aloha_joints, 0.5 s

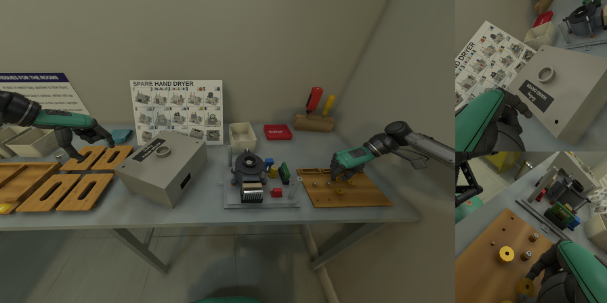R joints 71 63 -70 56 120 -87 -102, 495 -435 23, 0 1 -100, 1 100 1, 10, tips 15 27 124, 16 61 125, 6 44 69, -10 40 61, -21 40 55. L joints 81 85 -65 102 108 -66 -30, 484 361 193, 0 -1 -100, -72 70 0, 39, tips 15 -9 124, 15 -84 126, 7 -43 74, -10 -40 66, -22 -39 60. Torso joints 241. Base. Camera 145 -3 480, 75 -3 -66, -3 -100 0
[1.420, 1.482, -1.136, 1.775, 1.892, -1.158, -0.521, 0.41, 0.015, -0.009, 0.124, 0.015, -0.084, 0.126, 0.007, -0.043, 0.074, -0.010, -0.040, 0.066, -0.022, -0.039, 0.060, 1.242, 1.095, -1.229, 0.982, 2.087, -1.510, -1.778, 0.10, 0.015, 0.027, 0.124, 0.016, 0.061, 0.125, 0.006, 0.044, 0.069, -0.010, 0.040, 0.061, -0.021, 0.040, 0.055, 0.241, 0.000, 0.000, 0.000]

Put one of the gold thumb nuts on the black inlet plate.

[1.420, 1.482, -1.136, 1.775, 1.893, -1.158, -0.522, 0.41, 0.015, -0.009, 0.124, 0.015, -0.084, 0.126, 0.007, -0.043, 0.074, -0.010, -0.040, 0.066, -0.021, -0.039, 0.060, 1.275, 1.112, -1.211, 1.071, 2.072, -1.517, -1.685, 0.00, 0.016, 0.043, 0.120, 0.018, 0.047, 0.120, 0.006, 0.044, 0.064, -0.010, 0.040, 0.058, -0.021, 0.041, 0.052, 0.241, 0.000, 0.000, 0.000]
